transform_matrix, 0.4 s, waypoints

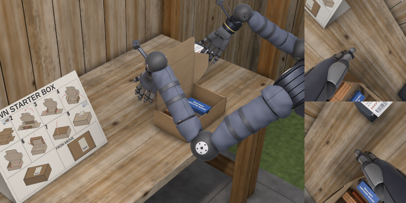R 602 28 240, 15 90 -42, 45 -44 -78, 30, tips 55 104 75, 27 143 97, 4 153 102, -18 145 97, -40 123 85. L 582 289 241, 29 -86 -41, -37 -50 78, 30, tips 56 -104 74, 27 -144 97, 4 -153 102, -17 -141 102, -40 -122 85. Base. Camera -476 1336 1180, 59 -57 -58, -69 -72 1
right matrix: 0.882 0.447 0.150 0.602 0.070 -0.439 0.896 0.028 0.466 -0.780 -0.418 0.240; gripper: 0.030; thumb: 0.055 0.104 0.075; index: 0.027 0.143 0.097; middle: 0.004 0.153 0.102; ring: -0.018 0.145 0.097; little: -0.040 0.123 0.085
left matrix: 0.881 -0.375 0.290 0.582 0.073 -0.498 -0.864 0.289 0.468 0.782 -0.411 0.241; gripper: 0.030; thumb: 0.056 -0.104 0.074; index: 0.027 -0.144 0.097; middle: 0.004 -0.153 0.102; ring: -0.017 -0.141 0.102; little: -0.040 -0.122 0.085
base: 0.000 0.000 0.000

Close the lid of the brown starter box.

right matrix: 0.892 0.435 0.123 0.628 0.086 -0.432 0.898 0.031 0.444 -0.790 -0.422 0.237; gripper: 0.029
left matrix: 0.891 -0.346 0.293 0.603 0.088 -0.502 -0.860 0.282 0.445 0.793 -0.417 0.237; ring: -0.017 -0.144 0.098
